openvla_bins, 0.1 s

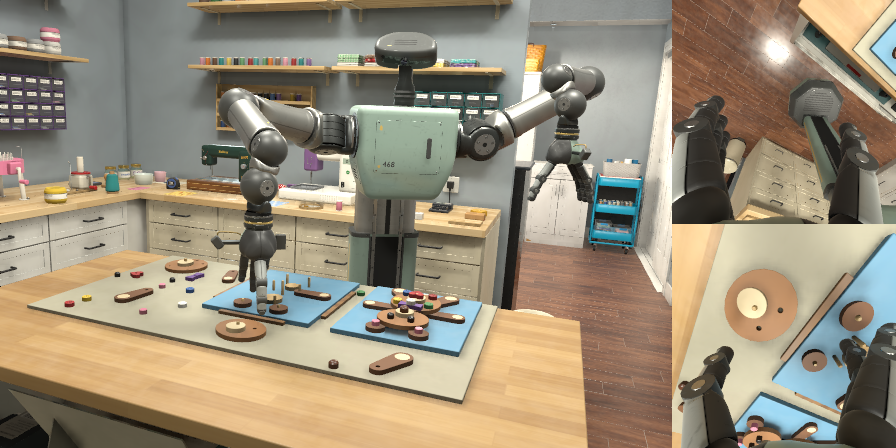R -167 151 1198, -4 98 19, -26 -19 95, 125, tips 0 -70 145, 23 101 131, 0 73 147, -23 101 131. L 586 -74 1482, -4 98 20, -99 -1 -14, 126, tips 0 76 145, 23 -74 147, 0 -74 147, -23 -74 147. Base. Camera 1324, 4 -98 -19

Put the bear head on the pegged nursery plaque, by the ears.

125 129 124 129 113 125 251 128 128 128 128 128 128 128 128 128 128 128 128 128 128 128 128 128 128 255 128 128 128 128 128 128 128 128 128 128 128 128 128 128 128
